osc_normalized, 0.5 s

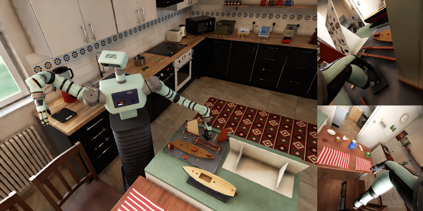R 312 -444 541, 0 0 -100, 100 0 0, 81, tips 13 -10 103, 18 89 104, 3 90 105. L 279 580 30, 2 -14 -99, -98 -19 0, 12, tips 13 -24 105, 19 -61 107, 5 -36 62. Base. Camera 1267 -38 1164, -79 19 -58, 28 96 -7

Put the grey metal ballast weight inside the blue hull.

[0.006, 0.006, 0.000, 0.000, 0.000, 0.000, -1.00, 0.000, 0.000, 0.000, 0.000, 0.000, 0.000, 0.000, 0.000, 0.000, 0.002, 0.000, 0.043, 0.000, 0.000, 0.000, 0.99, 0.000, 0.000, 0.000, 0.000, 0.000, 0.000, 0.000, 0.000, 0.000, 0.000, 0.000, 0.000]
